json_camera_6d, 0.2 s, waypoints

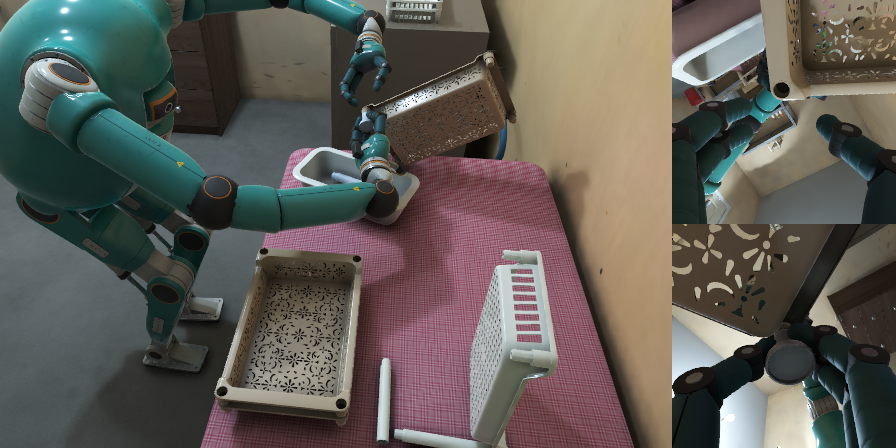R 68 -225 1081, -6 -76 64, -48 59 65, 7, tips 0 -13 144, 12 11 146, -12 11 146. L 63 -295 1114, -10 84 -53, 78 -26 -57, 50, tips 0 34 145, 12 -33 147, -12 -33 147. Camera 1475, 0 -73 -68
{"right": {"position": [0.068, -0.225, 1.081], "rotation": [0.875, 0.271, 0.400, -0.480, 0.587, 0.652], "gripper": 0.007, "thumb": [0.000, -0.013, 0.144], "index": [0.012, 0.011, 0.146], "middle": [-0.012, 0.011, 0.146]}, "left": {"position": [0.063, -0.295, 1.114], "rotation": [0.617, 0.473, 0.628, 0.780, -0.263, -0.569], "gripper": 0.050, "thumb": [0.000, 0.034, 0.145], "index": [0.012, -0.033, 0.147], "middle": [-0.012, -0.033, 0.147]}}

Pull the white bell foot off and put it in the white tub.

{"right": {"position": [0.068, -0.225, 1.081], "rotation": [0.876, 0.270, 0.398, -0.478, 0.588, 0.652], "gripper": 0.000, "thumb": [0.000, 0.013, 0.130], "index": [0.012, -0.012, 0.134], "middle": [-0.012, -0.012, 0.134]}, "left": {"position": [0.063, -0.293, 1.116], "rotation": [0.495, 0.530, 0.689, 0.866, -0.231, -0.445], "gripper": 0.050, "thumb": [0.000, 0.035, 0.146], "index": [0.012, -0.033, 0.147], "middle": [-0.012, -0.033, 0.147]}}
